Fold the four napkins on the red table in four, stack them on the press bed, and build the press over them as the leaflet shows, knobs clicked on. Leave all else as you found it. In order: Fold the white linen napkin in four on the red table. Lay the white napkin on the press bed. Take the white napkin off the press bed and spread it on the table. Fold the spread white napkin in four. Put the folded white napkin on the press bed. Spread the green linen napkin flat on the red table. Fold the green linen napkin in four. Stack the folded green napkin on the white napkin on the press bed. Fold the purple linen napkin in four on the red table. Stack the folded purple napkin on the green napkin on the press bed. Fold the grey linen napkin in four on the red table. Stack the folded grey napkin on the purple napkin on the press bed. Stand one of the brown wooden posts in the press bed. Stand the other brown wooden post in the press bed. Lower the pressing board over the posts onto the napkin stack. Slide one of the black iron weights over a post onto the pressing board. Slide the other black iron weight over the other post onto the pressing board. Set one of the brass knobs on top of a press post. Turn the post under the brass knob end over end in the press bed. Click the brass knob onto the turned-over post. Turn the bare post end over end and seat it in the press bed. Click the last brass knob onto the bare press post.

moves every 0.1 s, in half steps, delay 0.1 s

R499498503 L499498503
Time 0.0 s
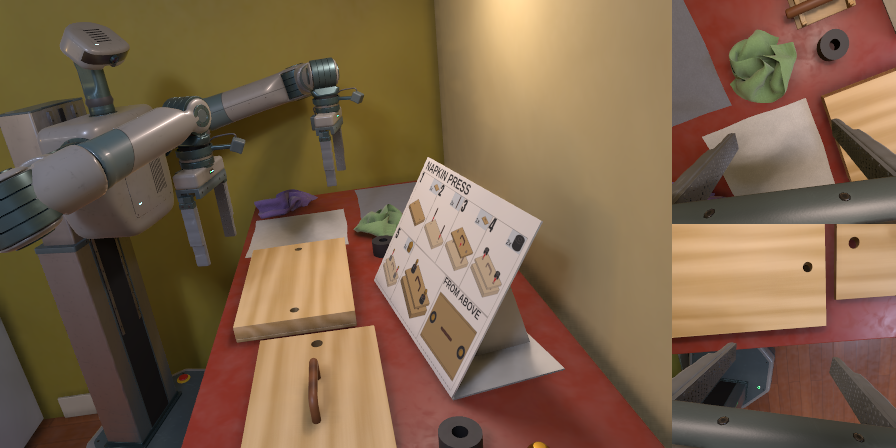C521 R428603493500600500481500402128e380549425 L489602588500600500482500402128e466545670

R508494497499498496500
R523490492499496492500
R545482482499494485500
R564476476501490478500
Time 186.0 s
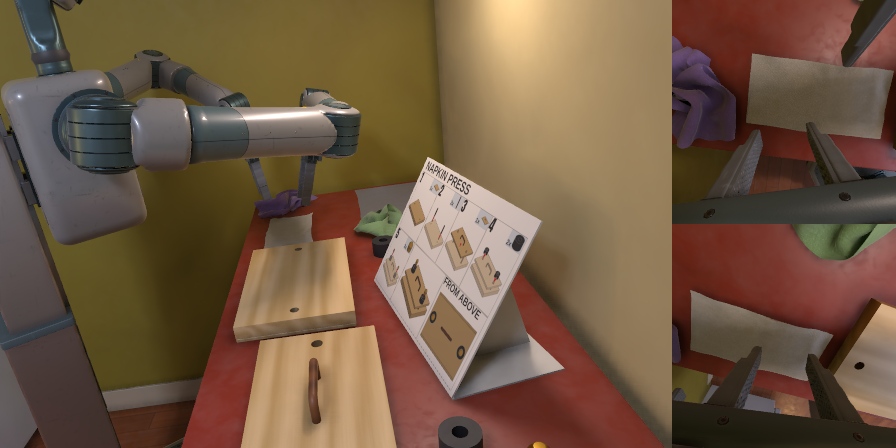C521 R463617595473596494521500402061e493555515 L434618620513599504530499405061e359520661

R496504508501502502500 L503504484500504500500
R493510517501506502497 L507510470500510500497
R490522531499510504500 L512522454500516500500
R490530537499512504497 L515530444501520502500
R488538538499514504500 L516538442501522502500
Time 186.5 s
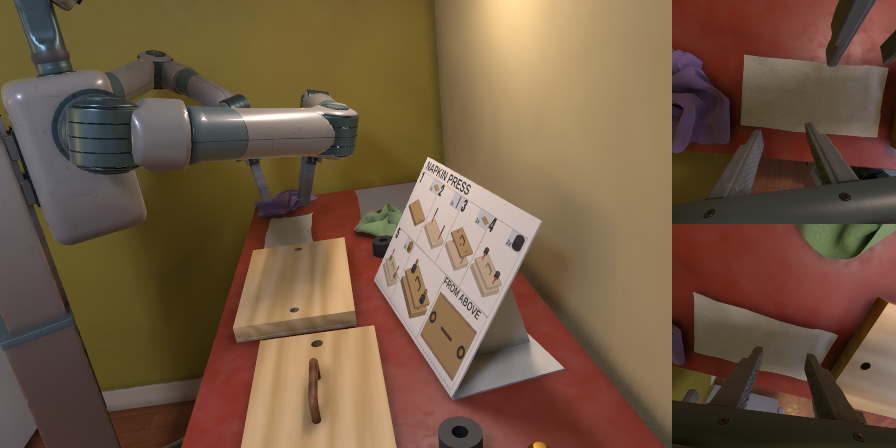C521 R462620599471596495518500402056e490557518 L435620615514599503525499403058e364521660

R489540536501516504500 L516540448501524502500
R491544529501516504500 L510544456501524502500
R491546522502516506500 L507546466500522500497
R494548513499512504500 L505548477500518500500e531526491
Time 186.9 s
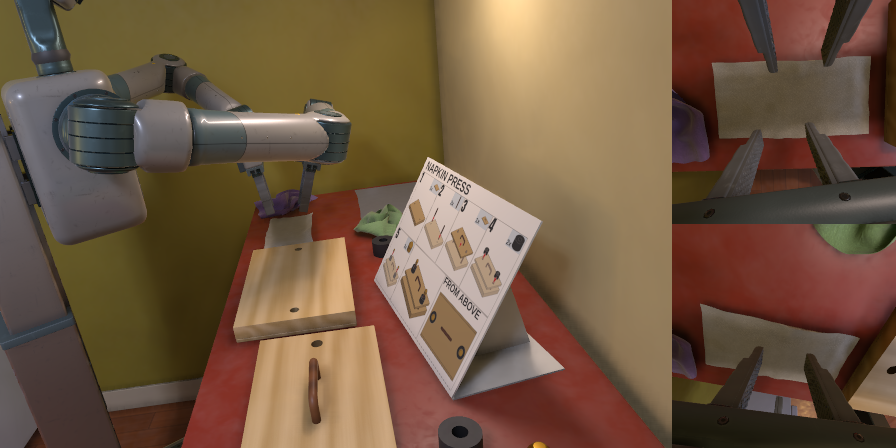C521 R461627605468595497509500400056e486561522 L437627607512599502511500401056e373526658

R496550506501508504500 L502550487500514500500
R498552501501504502500 L500552494
R499550498 L499550496
R499542498 L499542498
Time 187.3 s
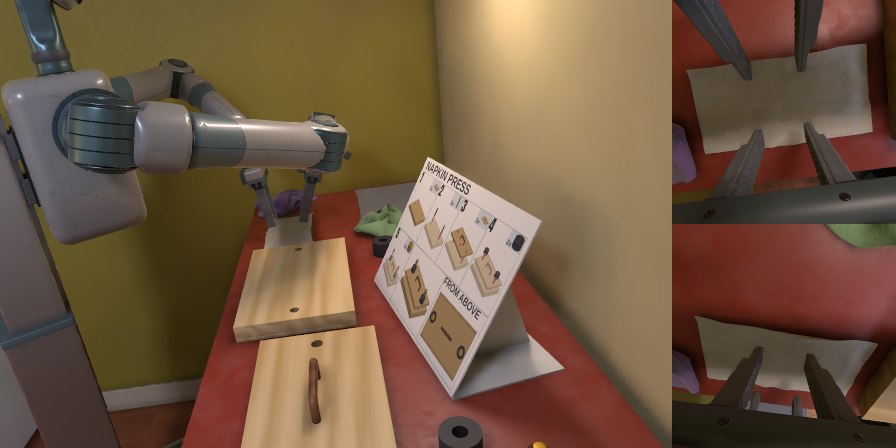C521 R460636607466594499505500400056e484566522 L438636605512599500504500400055e376531657

R499534496 L499532498
L499520496
hold
hold
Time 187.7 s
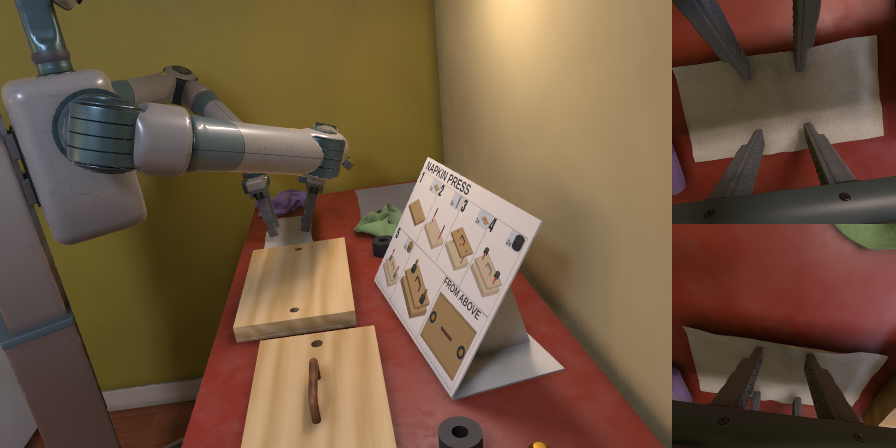C521 R460641607466594499505500400056e483568522 L438641605512599500504500400055e377534657

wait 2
R499500498 L499500498
R499502498 L499502498
R499504496500500500497 L499506498
R499504496 L499506498
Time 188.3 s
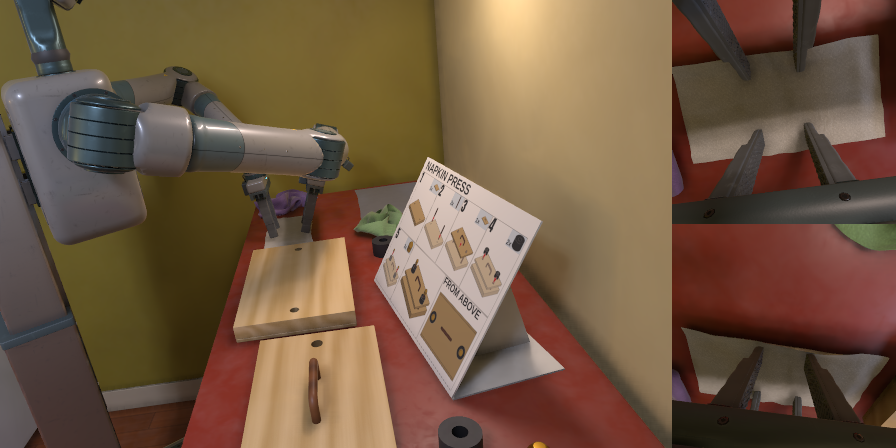C521 R460642607466594499505500400055e482568522 L438642605512599500504500400055e377534657

R499506496 L499508496
R499506498 L499506496
R499506498 L499508496
R499506498 L499506498
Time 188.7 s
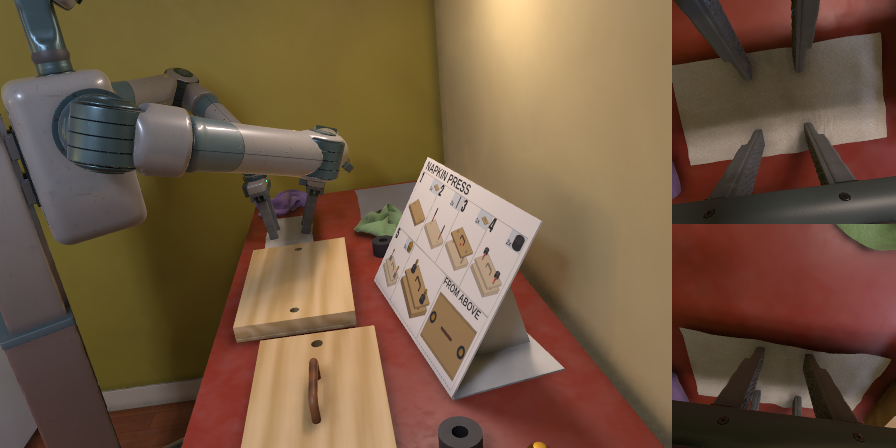C521 R460643607466594499505500400053e482569523 L438643605512599500504500400055e377535657

R499504496500500500496 L499508498500500500494
hold
L499506498
hold
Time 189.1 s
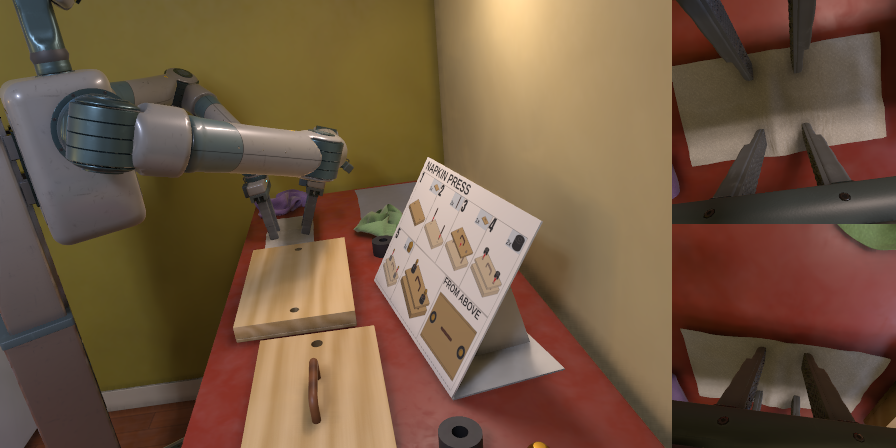C521 R460643606466594499505500400050e482569523 L438643605512599500504500400049e377535657

R499506498500500500494 L497504499500500500495
hold
hold
R499504498
R499504496502500499495 L499506498500500500495
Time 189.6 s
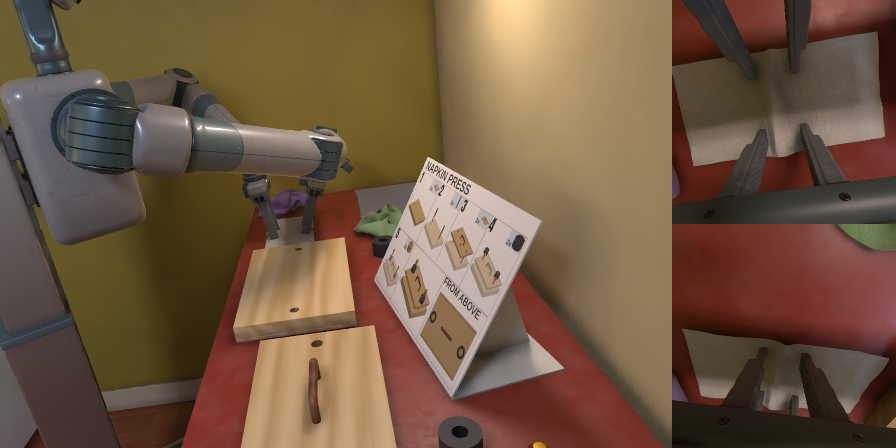C521 R460643606466594498505500400044e481569523 L438643605513599500504500400044e377536657

hold
L499504498
hold
R499506498500502500495 L497504499500500500494
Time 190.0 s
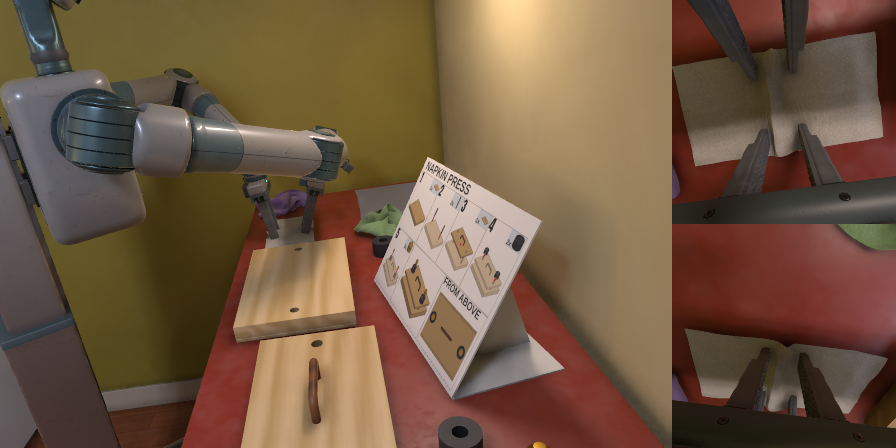C521 R460643606466594499505501400039e482569523 L438643605512599500504500400039e377536657

hold
R499504498
R499504498500500500500
R501504497500500500495 L499506498500500500495
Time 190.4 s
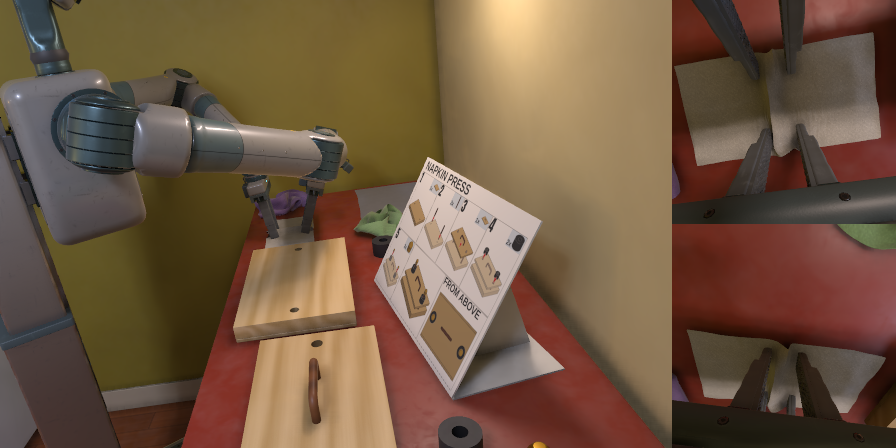C521 R460643606466594499504500400034e482569523 L438643605513599500504500400034e377536657

hold
R501506496
L499504498
R499504496500500500494 L497504499500500500495
hold
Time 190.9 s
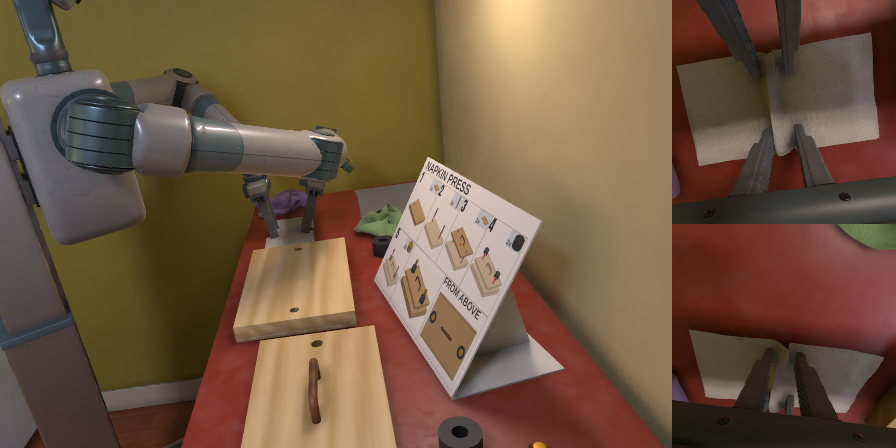C521 R460643607466594499504500400024e482569523 L438643605513599500504500400024e377536657

R499506498
L497506497
R501504496500500500495 L499506496500500500494
hold
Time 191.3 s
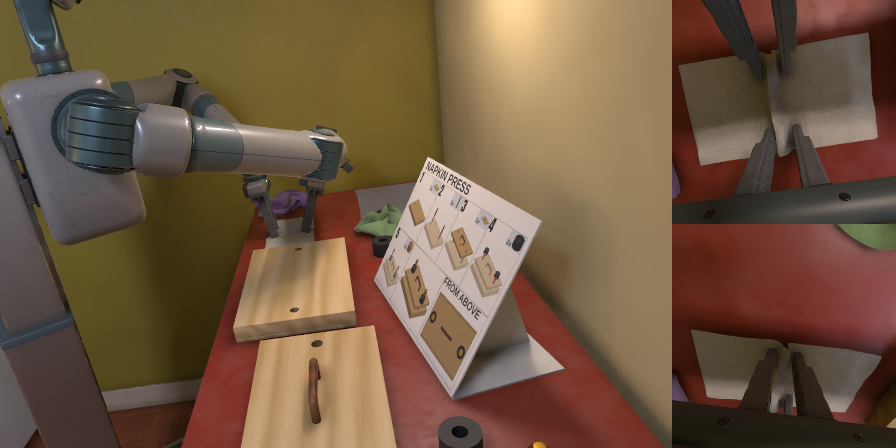C521 R460643607466594499504500400019e482569523 L438643605513599500504500400019e377536657

L499504498
R499506498
R499506498500500500495 L497506499501500502495
hold
L497504499
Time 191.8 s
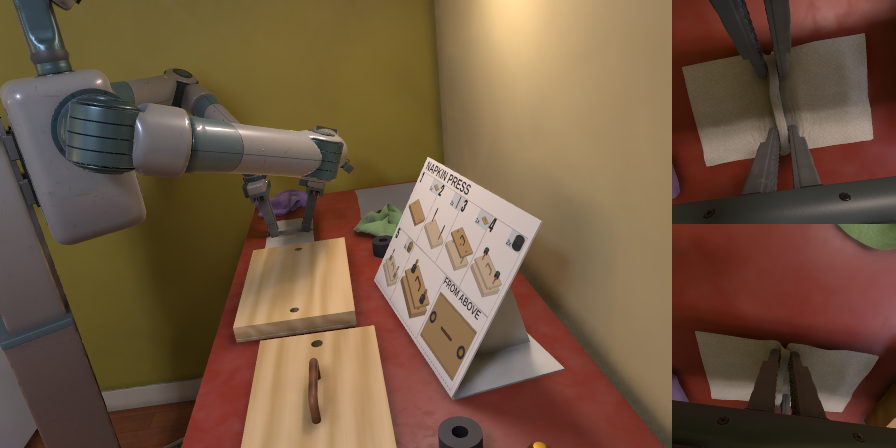C521 R460643607466594499504500400015e482569523 L438643605513599500504500400014e377536657

R501504496 L497504499500500500500
R501504496502500499493 L497506499500500500493
R501504496502500499493 L497506499500500500493
R499506496500500500495 L497506499500500500495
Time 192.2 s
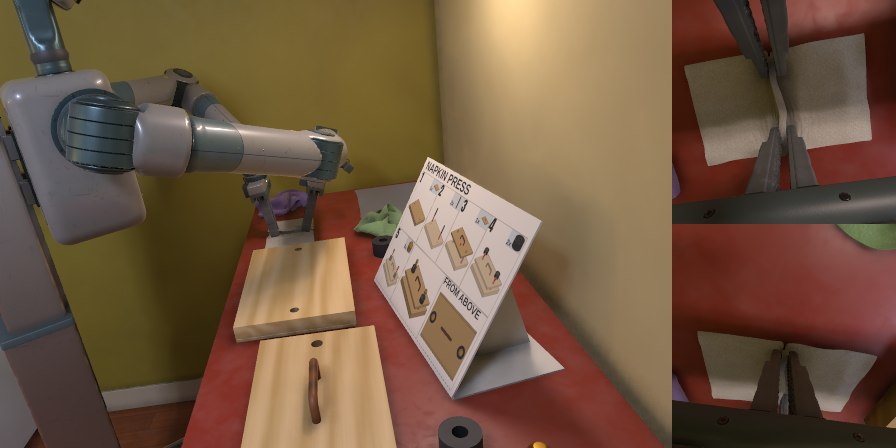C521 R460643606466594499504500400010e482569523 L438643605513599500504500400010e377536657

R499506498500500500495 L497504499500500500495
hold
L497506499
R501504496
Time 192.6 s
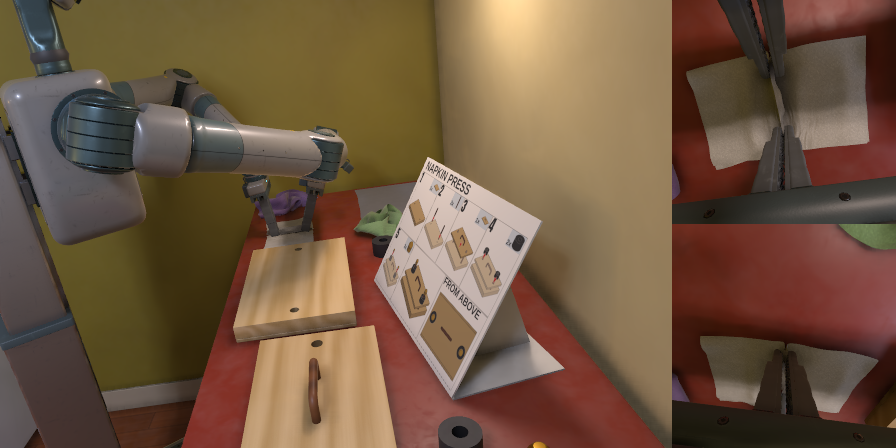C521 R460643607466594499504501400006e482569523 L438643605513599500504500400003e377536657

R501504496499500498490
hold
hold
hold
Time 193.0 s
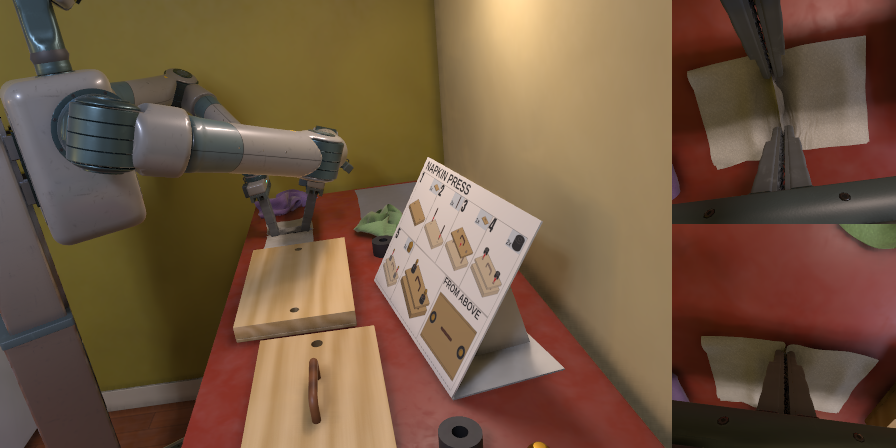C521 R460643607466594499504500400002e482569523 L438643605513599500504500400003e377536657

R501494496 L497494499
R501482496 L497482499
R501464496 L497464499
R501448496 L499448496
R501440496 L499438496501500502500
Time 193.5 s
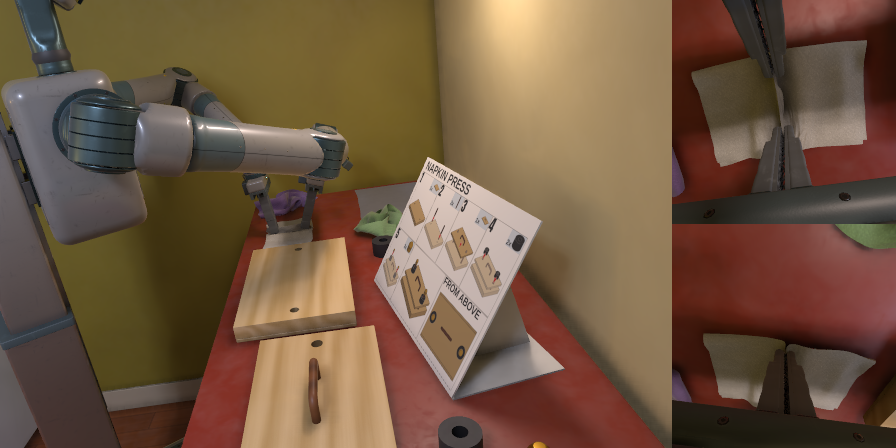C521 R460639606466594499504500400002e483567522 L438639606513599500504500400003e375533658

R501436496 L501436497
R502436495 L501436497e497456499
R502436495 L505436496e497458499
R507432496 L507434496e502454495
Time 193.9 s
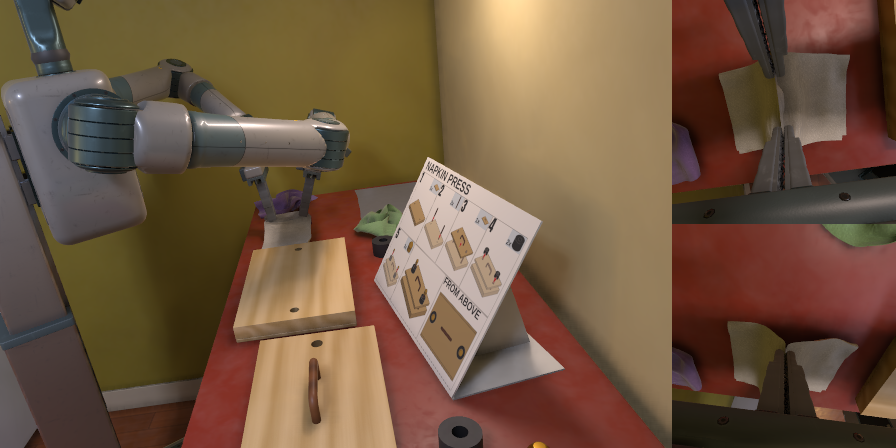C521 R461629606466594499504500400002e486562522 L439629606512599500504500400003e374526658

R511432494 L509432495
R514434493 L513434494
R516440492 L516442492
R524450490 L522452490
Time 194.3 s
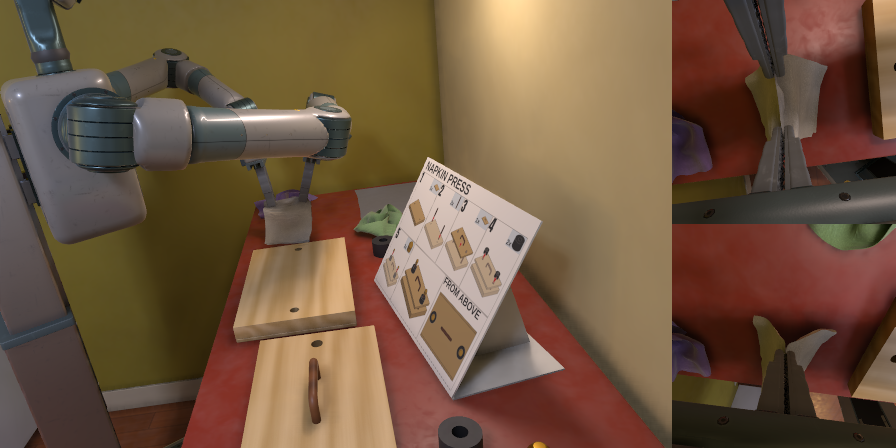C521 R463618606466594499504500400002e488556521 L441618605512599500504500400003e374519657

R530460488 L530460488
R539470484 L537468483
R542476481 L542476481
R540482482 L540484480
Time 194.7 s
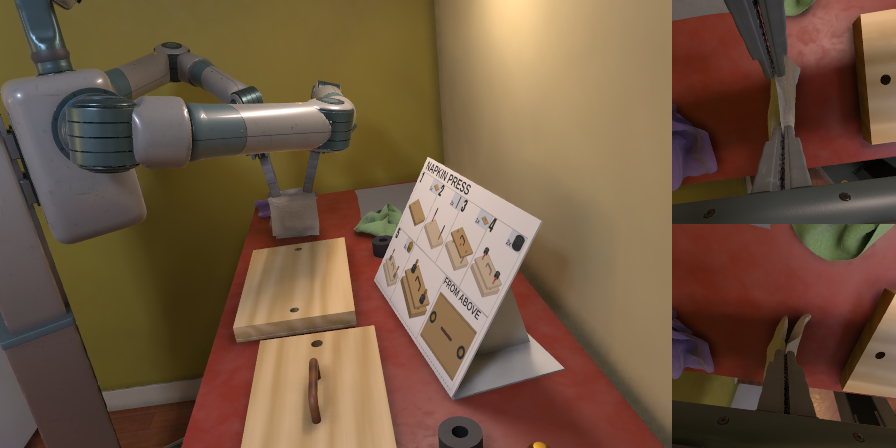C521 R468613604466594499504500400002e490552519 L446613603512599500504500400003e379516655

R535488484 L533490484
R521494488 L519494489
hold
hold
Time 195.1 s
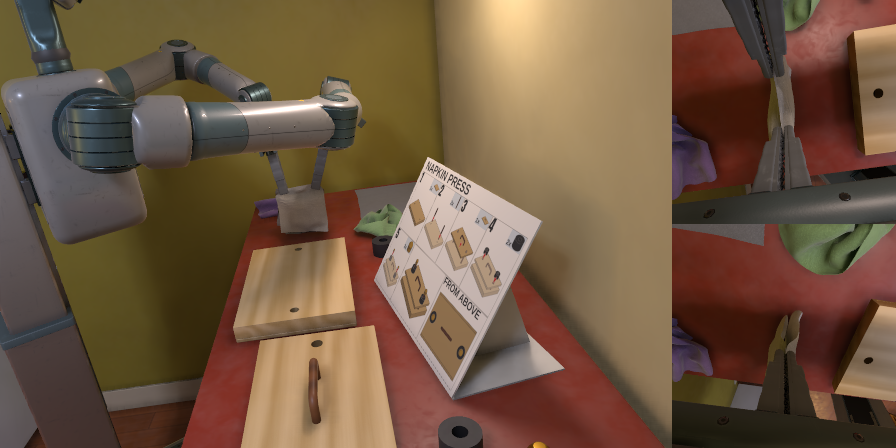C521 R473611602466594499504500400002e492551518 L451611601512599500504500400003e382515653

hold
hold
hold
hold
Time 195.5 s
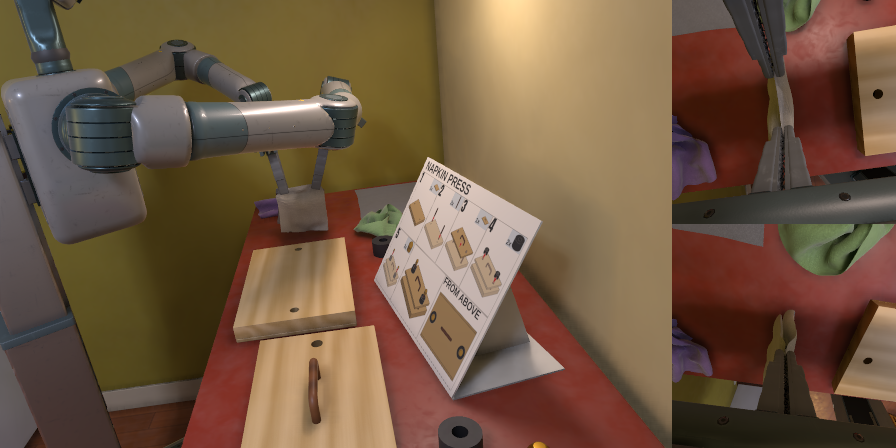C521 R473611602466594499504500400002e492551518 L451611601512599500504500400003e382515653

hold
R499498496
hold
hold
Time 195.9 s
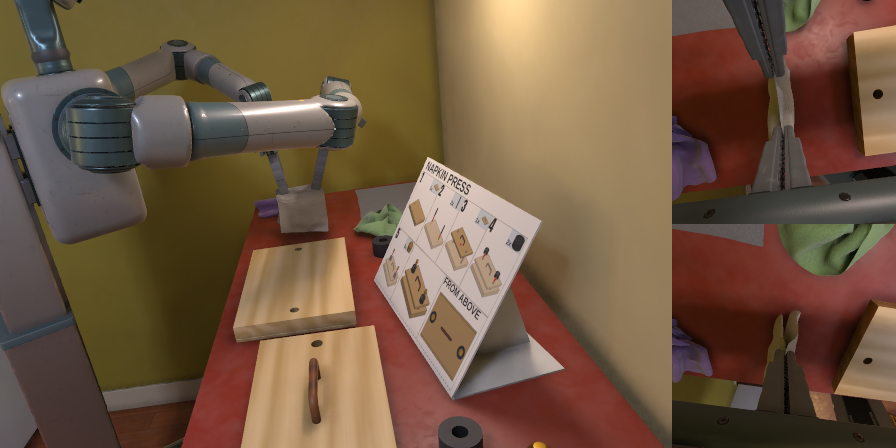C521 R473611602466594499504500400002e492551518 L451611601512599500504500400003e383515653

hold
hold
hold
hold
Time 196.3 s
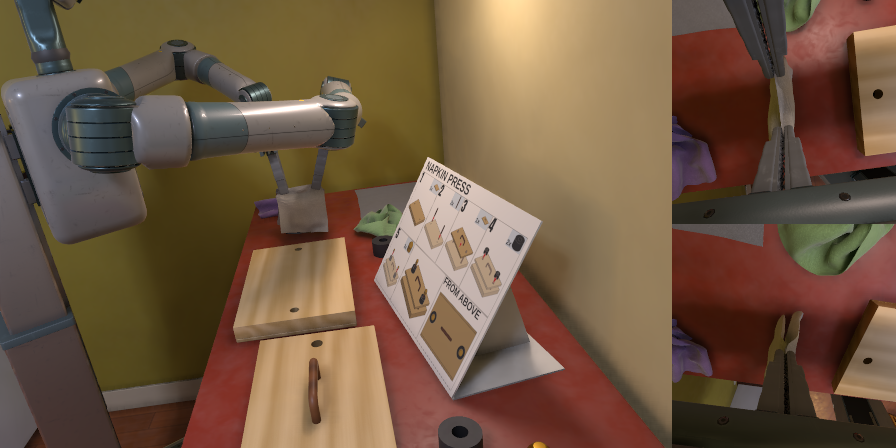C521 R473611602466594499504500400002e492551518 L451611601512599500504500400003e382515653

hold
hold
hold
hold
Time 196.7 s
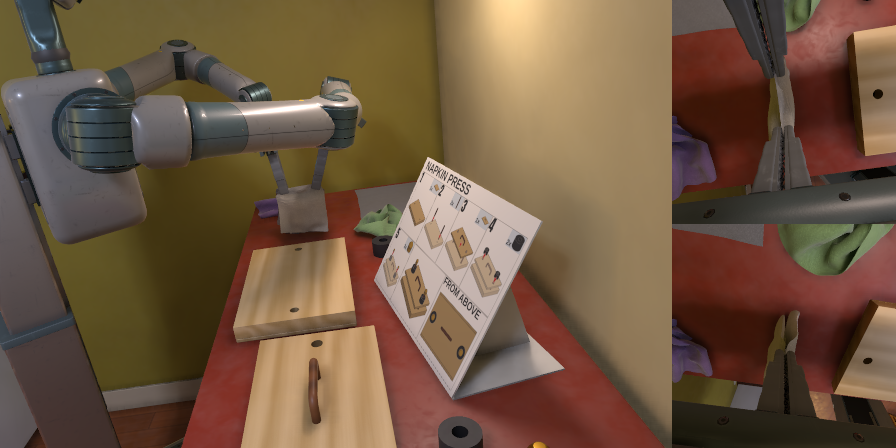C521 R473611602466594499504500400002e492551518 L451611601512599500504500400003e382515653

hold
hold
hold
hold
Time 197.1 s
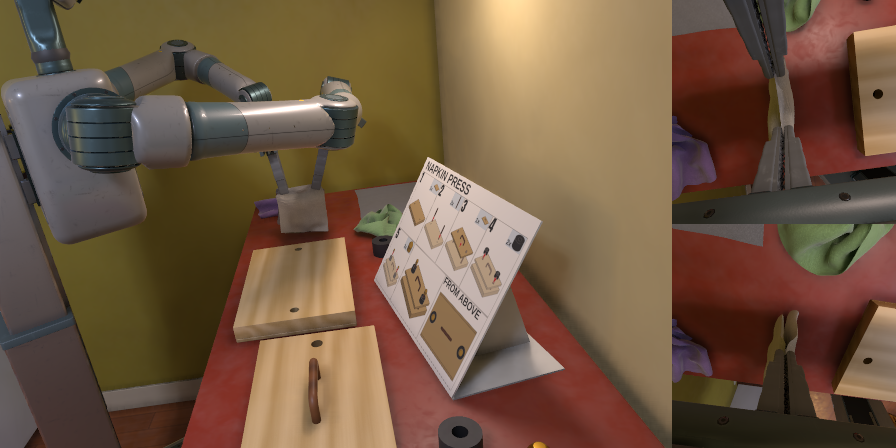C521 R473611602466594499504500400002e492551518 L451611601512599500504500400003e382515653

hold
hold
hold
hold
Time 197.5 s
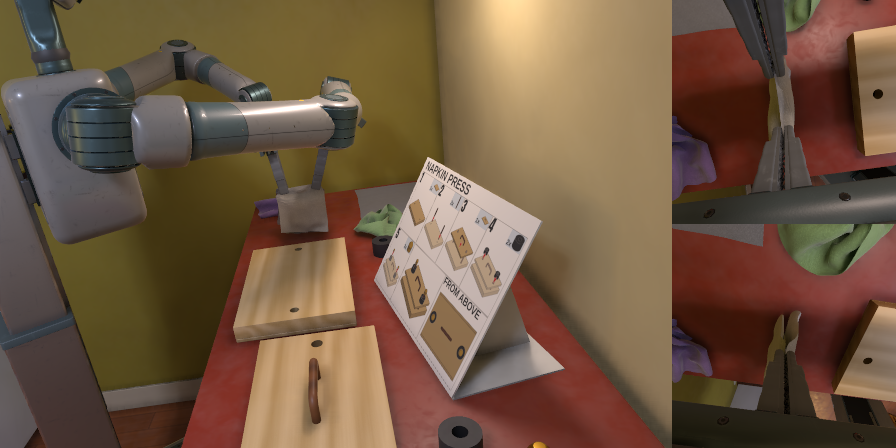C521 R473611602466594499504500400002e492551518 L451611601512599500504500400003e382515653

hold
hold
hold
hold
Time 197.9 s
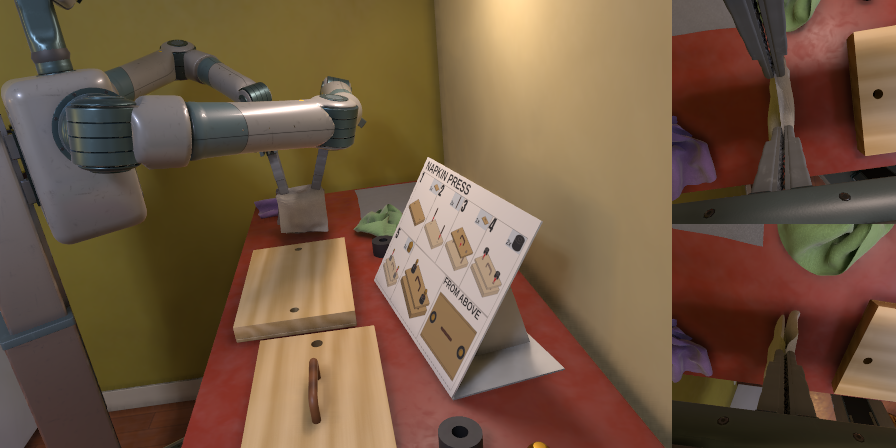C521 R473611602466594499504500400002e492551518 L451611601512599500504500400003e382515653

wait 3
B497496500
B490486500
R500496494500500500500 B482475500
B474464499
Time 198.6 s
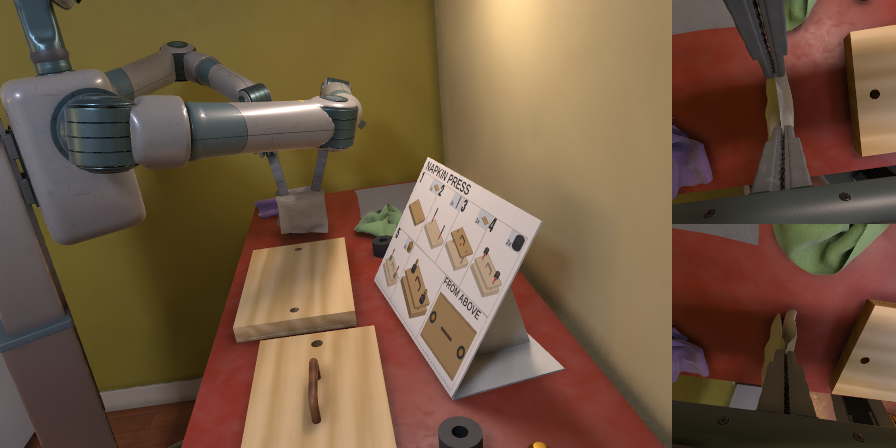C521 R472612597466594498504499400002e492551511 L450612596512599500504499400003e382515647

B468456499
B465451499
B464450500
B464450499
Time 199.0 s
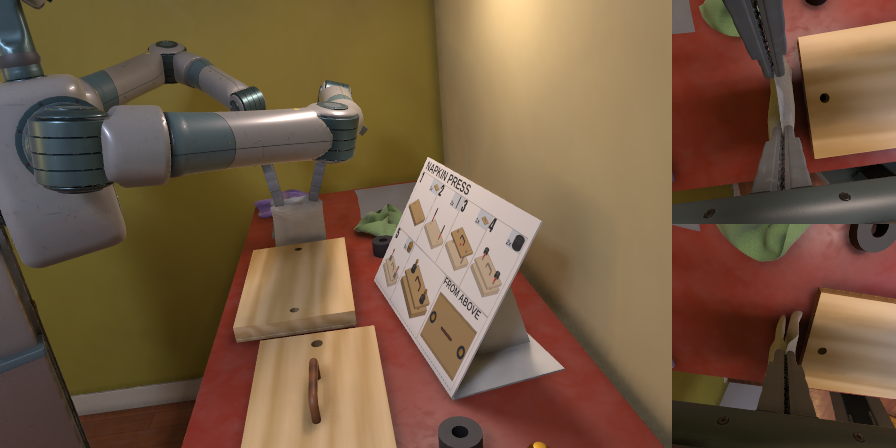C521 R472611570466594499504500400002e490551486 L450611569512599501503500400003e382515622

B466453499
B470459499
B476468500
B484478500
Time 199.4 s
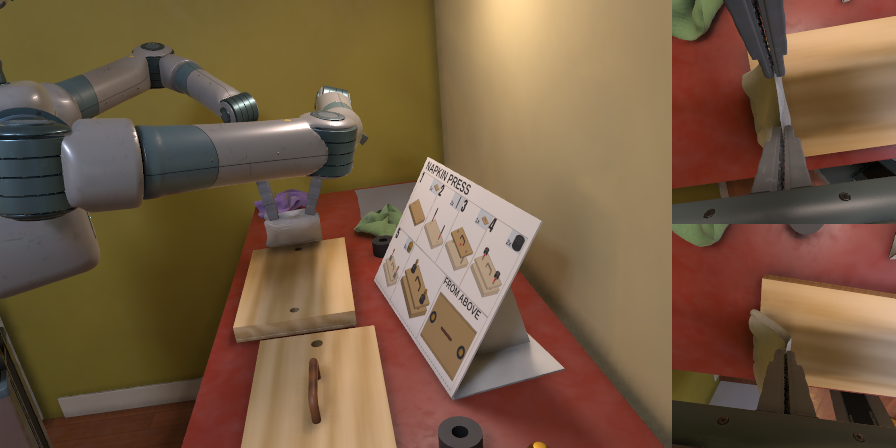C521 R471611548466594499504500400002e489551464 L449611547512599501503500400003e381515600

B493489500
hold
hold
hold
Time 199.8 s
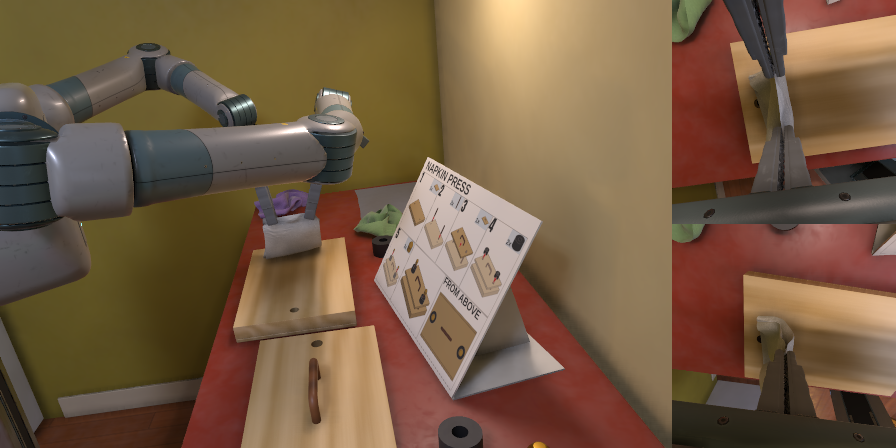C521 R471612546466594498504500400002e489551461 L449612545512599500503500400003e381516597

hold
hold
hold
hold
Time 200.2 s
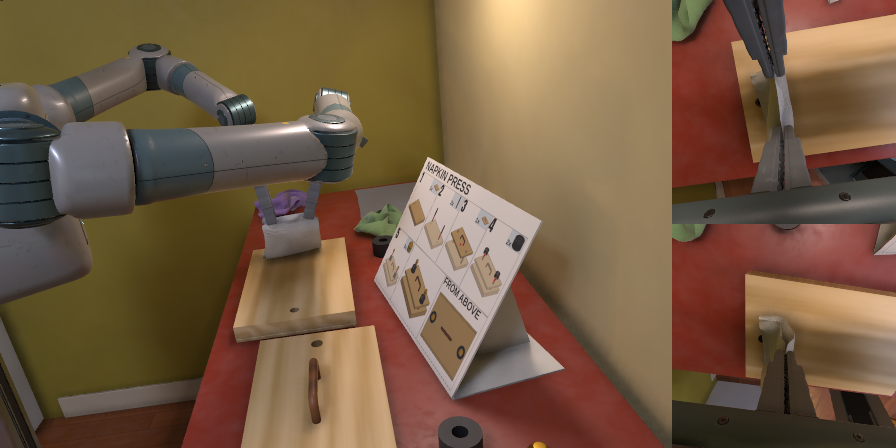C521 R471611545466594499504500400002e489551461 L449611544512599500503500400003e381515597

hold
hold
hold
hold
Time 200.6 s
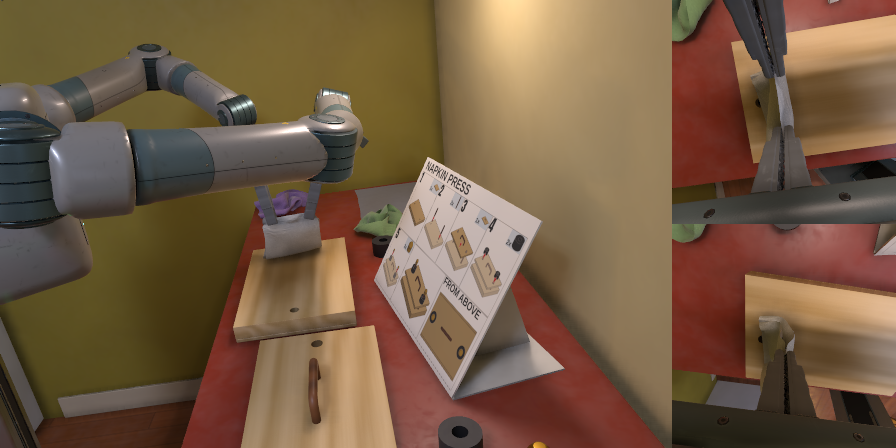C521 R471611545466594498504500400002e489551461 L449612545512599500503500400003e381515597

hold
R500500487502500499500 L501500489502500499500
R499500479504500501500 L499500479504500501500
R499504466509500501500 L499504466509500501500
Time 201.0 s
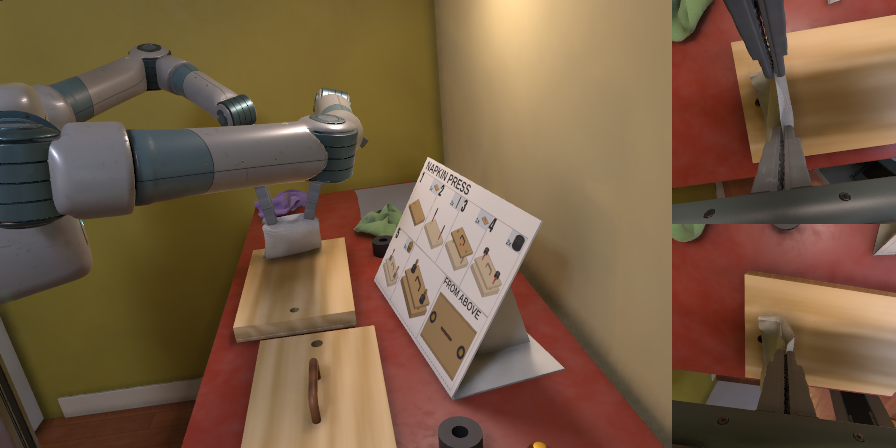C521 R471612544466594499504501400002e490551459 L449612544512599501503501400003e382515596

R500504456511500502500 L500504456513500500500
R498506452513500502500 L502508451513500500500
R498508450513500502500 L499508449513500500500
R498510452513500502500 L500510451513498500500
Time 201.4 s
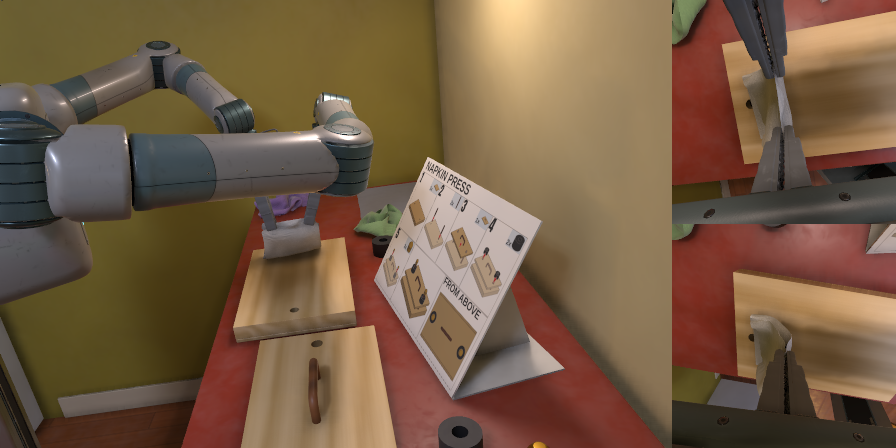C521 R471613537466594506503508400002e496555448 L449613537512599508503508400003e390515592

R499512454513500502500 L498512452513500500500
R499512454515500501500 L501514453515500501500
R499514454515500501500 L501514453515500501500
R499516454515498501500 L501514455517500500500e572504444
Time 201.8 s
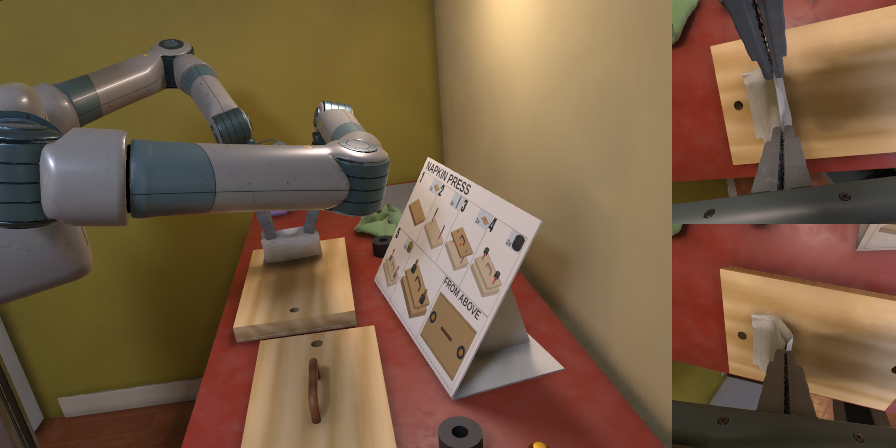C521 R471615530465593514503516401002e500559436 L449615529512598516504515401003e401515585

R501516455515498501500 L500516456517500500500e569502442
R500518458517500500500 L500518456517500500500
R500520458517500500500 L500520458517500500500
R500522458517500500500 L500522458517500500500
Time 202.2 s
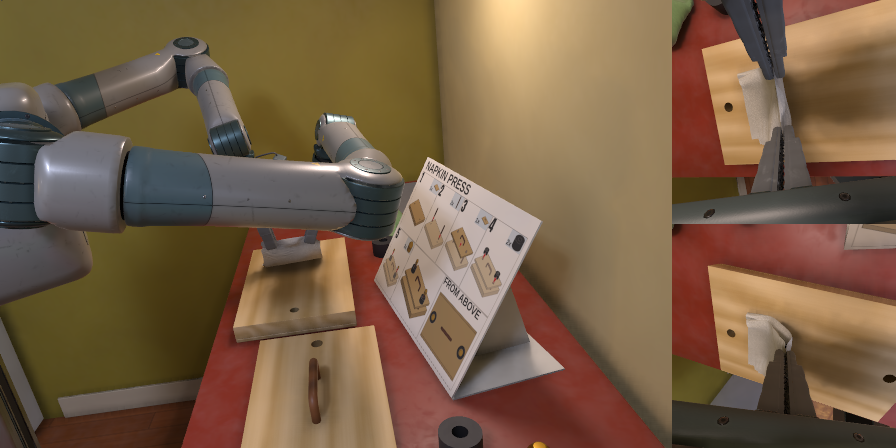C521 R471619523465591522504525403002e502564424 L450619522511596525504525403003e413516575

R501524460517500500500 L499524460517500500500
R499524460518500502500 L499526460517500500500
R499524460520500502500 L499526460517500500500
R499526460520500502500 L499524460519500500500
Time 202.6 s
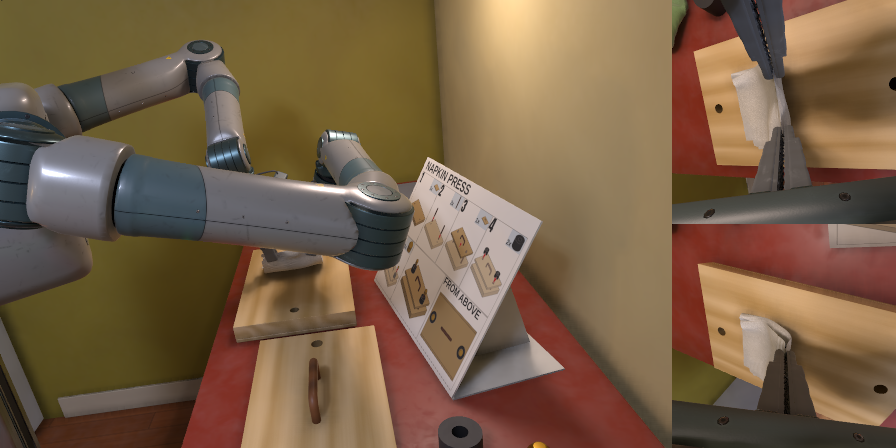C521 R471623516464588531503535406002e503570411 L450623515511593535504535406003e423519563

R500526462519500500500 L500526462519500500500
R500526464519500500500 L500526462519500500500
R498526465519500500500 L498526465519500500500
R499526466517500500500 L497526467517500500500
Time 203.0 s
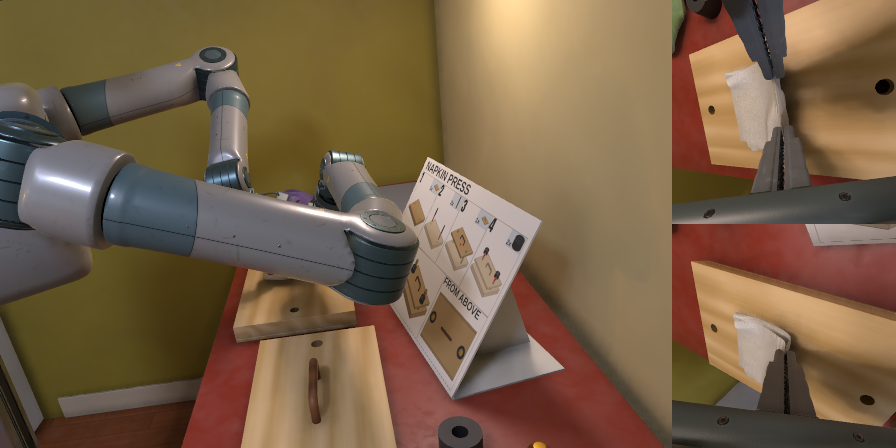C521 R472627510464584541503545411002e502575398 L450627509511589545504545411003e432524551

R498524471517500500500 L498524471517500500500
R499520477513500502500 L499520477515500499500
R498516482511500501500 L498516482511500501500
hold
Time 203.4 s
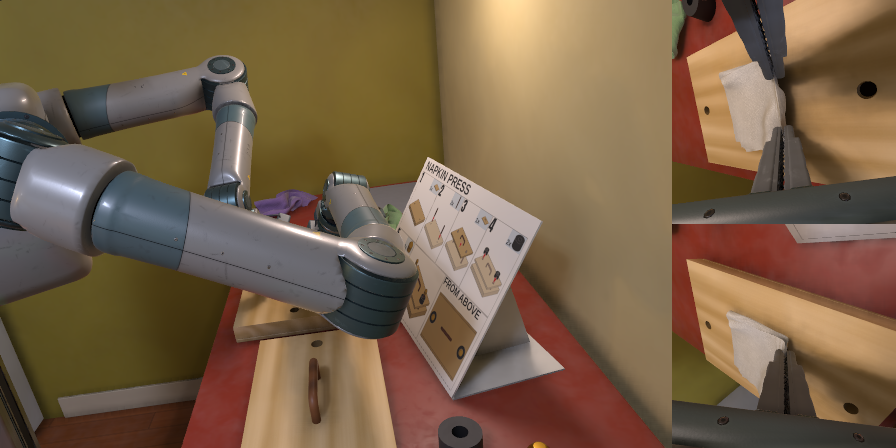C521 R472631505464580548503552415002e499578389 L450631505510585552503552415003e437528540

hold
hold
hold
hold
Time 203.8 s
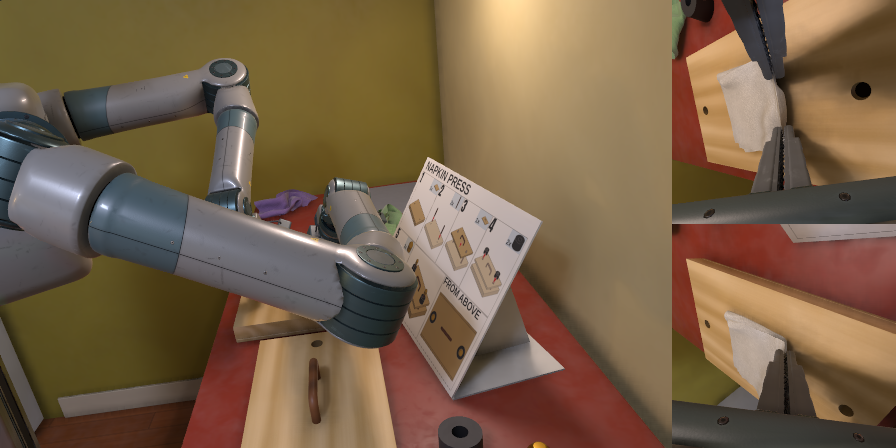C521 R472632505464580548503553415002e499579388 L450632504510584553503553415003e437529539

hold
R496500501 L494500502
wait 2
L496498501
hold
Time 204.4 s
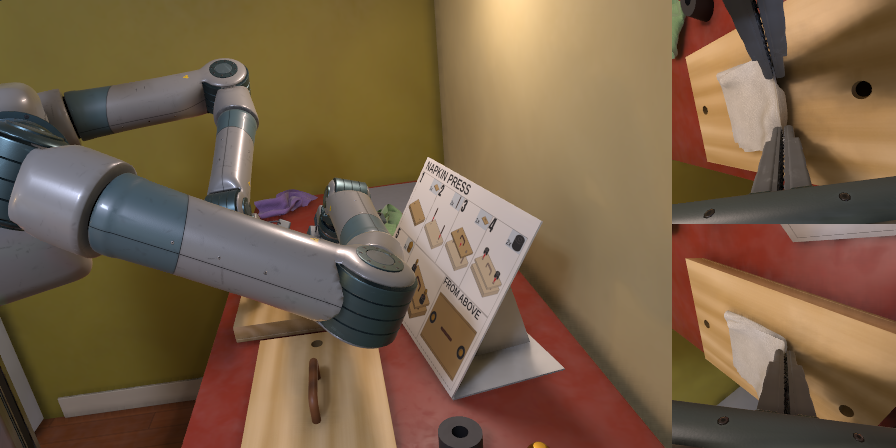C521 R472632505464580548503553415002e499579388 L450632504510584553503553415003e437529539

R498498501
hold
R498498501500500500510 L498498501500500500506
R498496501500500500507 L497496499
R497494499500500500514 L497494499500500500508
R497492499 L497494497
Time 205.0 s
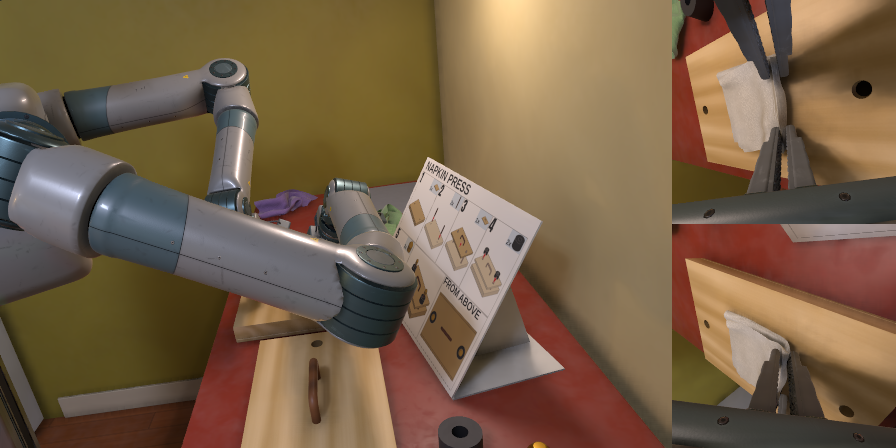C521 R472632505464580548503553415009e499579388 L450632504510584553503553415016e437529539

L497494497
hold
hold
hold
